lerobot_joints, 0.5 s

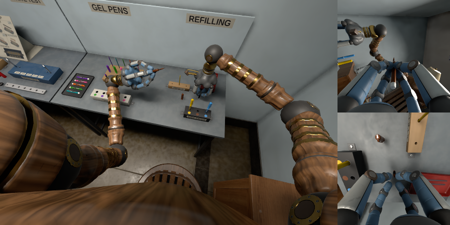R joints 32 62 -85 97 63 -98 107, 671 -71 69, -1 0 -100, 70 -71 0, 21, tips 0 -20 179, 21 0 179, 0 20 179, -20 0 179. L joints 34 9 -11 97 125 -101 154, 560 203 292, 1 -89 46, 64 36 68, 6, tips 0 13 178, 13 0 179, 0 -13 179, -13 0 178. Torso joints 366. Camera 101 15 772, 47 10 -88, 22 -98 0
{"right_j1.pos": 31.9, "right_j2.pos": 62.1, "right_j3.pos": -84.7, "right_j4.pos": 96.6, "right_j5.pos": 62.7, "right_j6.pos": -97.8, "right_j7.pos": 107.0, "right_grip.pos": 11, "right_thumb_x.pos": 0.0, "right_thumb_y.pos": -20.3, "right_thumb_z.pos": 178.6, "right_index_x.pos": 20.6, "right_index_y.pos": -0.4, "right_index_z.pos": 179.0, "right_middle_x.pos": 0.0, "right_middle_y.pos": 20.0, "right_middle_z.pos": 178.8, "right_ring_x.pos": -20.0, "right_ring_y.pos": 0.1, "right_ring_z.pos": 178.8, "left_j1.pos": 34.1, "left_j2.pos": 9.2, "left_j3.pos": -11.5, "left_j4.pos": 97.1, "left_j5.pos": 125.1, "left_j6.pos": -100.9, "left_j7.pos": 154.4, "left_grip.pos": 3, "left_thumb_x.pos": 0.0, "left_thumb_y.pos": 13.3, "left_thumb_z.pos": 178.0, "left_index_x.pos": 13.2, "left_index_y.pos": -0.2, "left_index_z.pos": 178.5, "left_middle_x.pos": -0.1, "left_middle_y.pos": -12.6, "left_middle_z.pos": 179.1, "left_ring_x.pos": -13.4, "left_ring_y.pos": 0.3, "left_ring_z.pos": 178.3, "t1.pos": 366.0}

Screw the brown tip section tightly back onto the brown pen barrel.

{"right_j1.pos": 32.0, "right_j2.pos": 61.6, "right_j3.pos": -85.1, "right_j4.pos": 96.3, "right_j5.pos": 62.0, "right_j6.pos": -97.2, "right_j7.pos": 106.5, "right_grip.pos": 11, "right_thumb_x.pos": 0.0, "right_thumb_y.pos": -20.4, "right_thumb_z.pos": 178.6, "right_index_x.pos": 20.7, "right_index_y.pos": -0.4, "right_index_z.pos": 179.0, "right_middle_x.pos": 0.0, "right_middle_y.pos": 19.3, "right_middle_z.pos": 178.3, "right_ring_x.pos": -19.2, "right_ring_y.pos": 0.1, "right_ring_z.pos": 178.7, "left_j1.pos": 34.1, "left_j2.pos": 9.2, "left_j3.pos": -11.5, "left_j4.pos": 97.1, "left_j5.pos": 125.1, "left_j6.pos": -100.9, "left_j7.pos": 154.4, "left_grip.pos": 0, "left_thumb_x.pos": -1.0, "left_thumb_y.pos": 6.1, "left_thumb_z.pos": 174.1, "left_index_x.pos": 3.3, "left_index_y.pos": 0.0, "left_index_z.pos": 172.5, "left_middle_x.pos": -1.0, "left_middle_y.pos": -2.4, "left_middle_z.pos": 173.6, "left_ring_x.pos": -2.8, "left_ring_y.pos": 0.8, "left_ring_z.pos": 172.7, "t1.pos": 365.9}
